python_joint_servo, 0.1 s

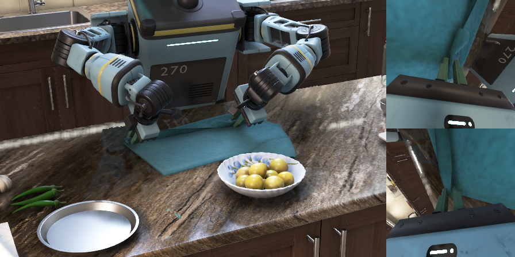R joints 134 31 -117 76 124 -111 -62, 479 -269 889, -66 -17 -74, 72 16 -68, 13. L joints 123 15 -101 71 -43 98 -21, 457 43 886, -68 -16 -71, -69 -18 70, 13. Torso joints 343. Base. Camera 2039 -546 1536, -89 26 -37, 29 96 -3
right.servo_j([2.338, 0.545, -2.050, 1.327, 2.171, -1.946, -1.089])
right.gripper.move(0.013)
left.servo_j([2.152, 0.266, -1.756, 1.247, -0.758, 1.707, -0.361])
left.gripper.move(0.013)
torso.move(0.343)
base.move(0.000, 0.000, 0.000)

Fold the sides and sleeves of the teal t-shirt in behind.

right.servo_j([2.344, 0.555, -2.046, 1.342, 2.179, -1.952, -1.082])
right.gripper.move(0.024)
left.servo_j([2.157, 0.274, -1.753, 1.270, -0.755, 1.699, -0.347])
left.gripper.move(0.021)
